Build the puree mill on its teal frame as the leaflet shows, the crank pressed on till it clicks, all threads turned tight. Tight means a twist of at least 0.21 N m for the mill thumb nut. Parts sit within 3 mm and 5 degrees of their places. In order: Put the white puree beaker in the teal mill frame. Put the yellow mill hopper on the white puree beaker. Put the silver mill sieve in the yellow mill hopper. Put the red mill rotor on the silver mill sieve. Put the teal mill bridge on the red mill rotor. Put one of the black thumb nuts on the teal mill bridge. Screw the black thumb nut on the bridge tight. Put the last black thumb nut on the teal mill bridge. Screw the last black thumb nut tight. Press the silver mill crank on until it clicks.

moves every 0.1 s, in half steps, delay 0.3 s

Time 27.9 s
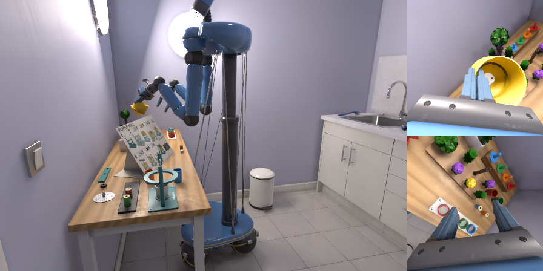C515 R407569730451587507419451532070e498569717 L373544644420556520549544575007e473568614

L496484376505474493500
L506488376505474491500
L516492375503474490500
L524492376503472490500
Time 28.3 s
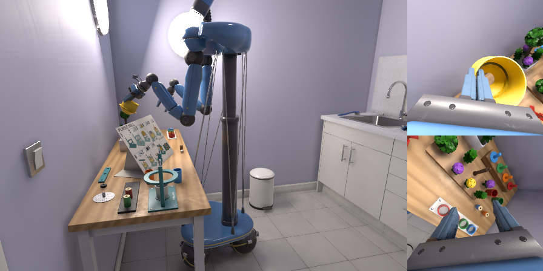C515 R407569730451587507419451532070e498569717 L369540621419558509538540583007e467567611

L530494377504472488500
L534496378504472488500
L537500380504470488500
L541500381501470490500
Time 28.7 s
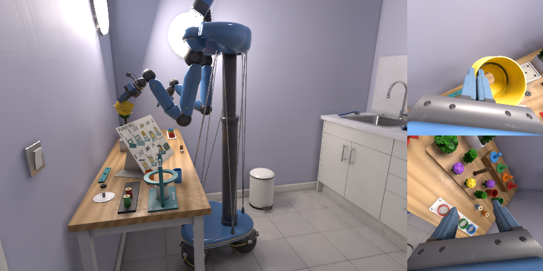C515 R407569730451587507419451532070e498569717 L374538590424564493521535591007e462566605

L545500381499470490500
L549500382499468490500
L551500384501468492500
L551500384501470494500
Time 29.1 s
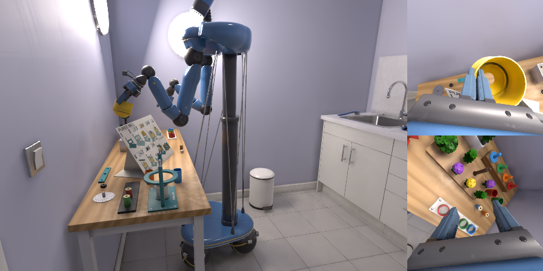C515 R407569730451587507419451532070e498569717 L382537567431569480505532595007e459565597

L553502384499470496500
L557502385499468496500
L559502387499468496500
L561500387498468498500
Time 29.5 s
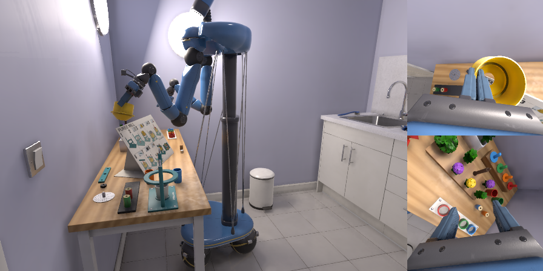C515 R407569730451587507419451532070e498569717 L393537541441573466485532594007e459563588

L562502390500470500500
L566502392500470502500
L571504397500470502500
L577504402501472504500
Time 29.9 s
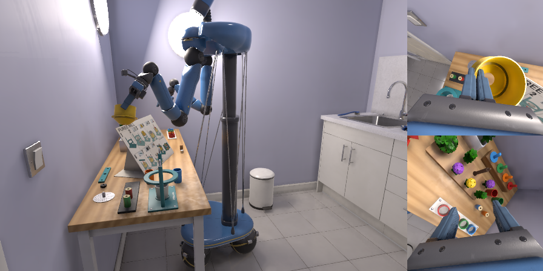C515 R407569730451587507419451532070e498569717 L406538516452574452464533587007e461560579

L586506409505472505500
L594510419509472505500
L600518434513476506500
L602530448517478508500
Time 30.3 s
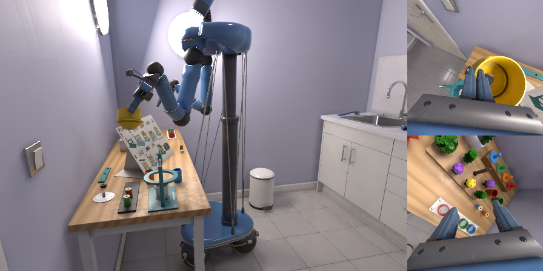C515 R407569730451587507419451532070e498569717 L422539494462573444445531578007e466558571

L596552461521476509500
L583574467521474507500
L564596477520476505500
L545608484520476505500
